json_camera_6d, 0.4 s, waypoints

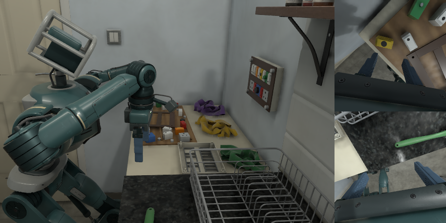R -71 99 764, -2 93 36, -6 36 -93, 110. L -162 -81 1699, -3 93 36, 66 29 -69, 58. Base. Camera 617, 2 -93 -36
{"right": {"position": [-0.071, 0.099, 0.764], "rotation": [0.998, 0.040, -0.051, -0.062, 0.357, -0.932], "gripper": 0.110}, "left": {"position": [-0.162, -0.081, 1.699], "rotation": [0.749, -0.217, 0.626, 0.662, 0.289, -0.692], "gripper": 0.058}, "base": [0.000, 0.000, 0.000]}

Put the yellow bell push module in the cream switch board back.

{"right": {"position": [-0.071, 0.099, 0.764], "rotation": [0.998, 0.040, -0.051, -0.062, 0.357, -0.932], "gripper": 0.110}, "left": {"position": [-0.157, -0.093, 1.731], "rotation": [0.749, -0.217, 0.626, 0.662, 0.289, -0.692], "gripper": 0.058}, "base": [0.000, 0.000, 0.000]}
